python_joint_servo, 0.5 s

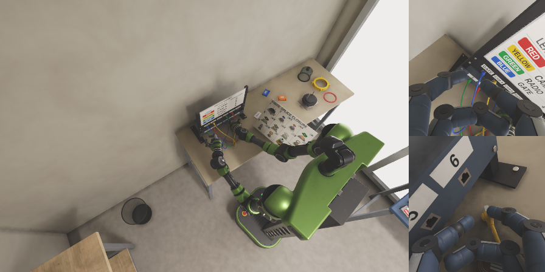R joints -7 18 58 113 17 23, 724 -262 878, 49 -58 -66, -86 -44 -25, 0, tips 0 -12 146, 12 22 147, -12 -22 98. L joints -3 5 115 -123 52 -87, 661 95 1151, 81 -21 -55, 14 -83 53, 0, tips 0 13 146, 12 -21 146, -12 22 97. Torso joints 728. Base. Camera 146 537 2552, 35 -27 -89, -68 -73 -5
right.servo_j([-0.119, 0.313, 1.019, 1.973, 0.294, 0.396])
right.gripper.move(0.000)
right.move_thumb(0.000, -0.012, 0.146)
right.move_index(0.012, 0.022, 0.147)
right.move_middle(-0.012, -0.022, 0.098)
left.servo_j([-0.051, 0.089, 2.000, -2.152, 0.911, -1.520])
left.gripper.move(0.000)
left.move_thumb(0.000, 0.013, 0.146)
left.move_index(0.012, -0.021, 0.146)
left.move_middle(-0.012, 0.022, 0.097)
torso.move(0.728)
base.move(0.000, 0.000, 0.000)

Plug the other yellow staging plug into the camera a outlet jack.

right.servo_j([-0.108, 0.326, 0.941, 1.659, 0.258, 0.752])
right.move_index(0.012, 0.027, 0.148)
right.move_middle(-0.012, -0.022, 0.097)
left.servo_j([-0.052, 0.095, 1.990, -2.152, 0.910, -1.521])
left.move_index(0.012, -0.022, 0.146)
